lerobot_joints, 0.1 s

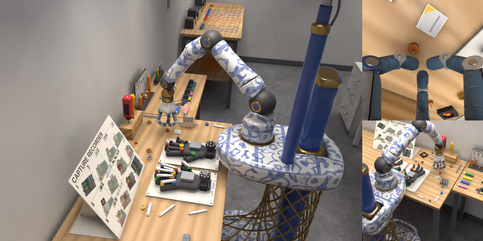R joints 30 48 9 98 -12 35 -108, 504 -190 52, -1 0 -100, -8 100 0, 14, tips 0 -15 132, 13 7 133, -13 7 132. Torso joints 590. Base. Camera 192 1242 1013, 14 -83 -54, -98 -18 3
{"j1.pos": 30.1, "j2.pos": 48.0, "j3.pos": 9.3, "j4.pos": 98.4, "j5.pos": -12.3, "j6.pos": 35.0, "j7.pos": -108.3, "grip.pos": 10, "thumb_x.pos": 0.0, "thumb_y.pos": -14.7, "thumb_z.pos": 132.1, "index_x.pos": 12.8, "index_y.pos": 7.4, "index_z.pos": 132.6, "middle_x.pos": -13.0, "middle_y.pos": 7.4, "middle_z.pos": 132.0, "t1.pos": 590.4, "forward.pos": 0.0, "left.pos": 0.0, "turn_left.pos": 0.0}

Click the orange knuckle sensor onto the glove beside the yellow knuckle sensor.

{"j1.pos": 32.1, "j2.pos": 49.4, "j3.pos": 9.7, "j4.pos": 96.2, "j5.pos": -12.2, "j6.pos": 35.3, "j7.pos": -110.0, "grip.pos": 10, "thumb_x.pos": 0.0, "thumb_y.pos": -14.0, "thumb_z.pos": 132.0, "index_x.pos": 12.8, "index_y.pos": 7.5, "index_z.pos": 132.7, "middle_x.pos": -12.5, "middle_y.pos": 7.3, "middle_z.pos": 131.7, "t1.pos": 590.4, "forward.pos": 0.0, "left.pos": 0.0, "turn_left.pos": 0.0}
